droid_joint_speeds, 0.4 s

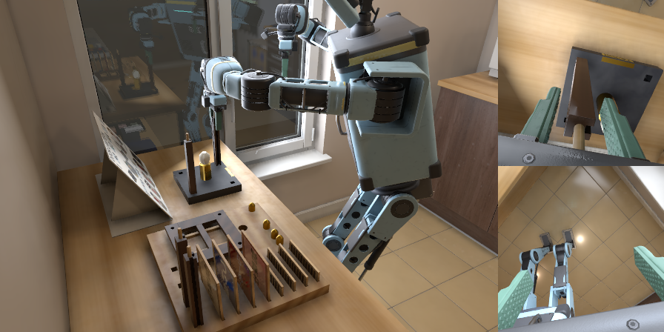R joints 114 67 -66 135 -66 108 -107, 300 -279 347, 0 0 -100, 0 -100 0, 110. L joints 107 -4 -92 56 90 -89 -88, 546 -53 201, 1 1 -100, -52 85 0, 44. Torso joints 475. Base. Camera 278 1229 757, 10 -87 -49, -99 -11 -1

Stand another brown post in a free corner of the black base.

[0.00, -0.01, 0.00, 0.00, 0.00, 0.00, 0.00, 0.00, 0.34, 0.05, 0.16, 0.00, 0.21, -0.31, 0.01, 0.60, 0.001, 0.000, 0.000, 0.000]
